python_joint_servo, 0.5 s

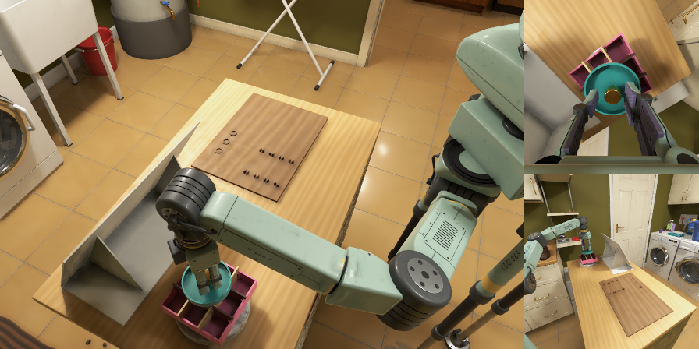R joints -41 106 77 76 76 106 133, 798 12 167, 0 0 -100, -15 99 0, 42. Torso joints 599. Base. Camera 792 363 861, -19 -62 -76, -96 29 0
arm.servo_j([-0.718, 1.857, 1.348, 1.325, 1.335, 1.847, 2.320])
arm.gripper.move(0.042)
torso.move(0.599)
base.move(0.000, 0.000, 0.000)

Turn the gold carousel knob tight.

arm.servo_j([-0.730, 1.887, 1.319, 1.330, 1.307, 1.877, 2.310])
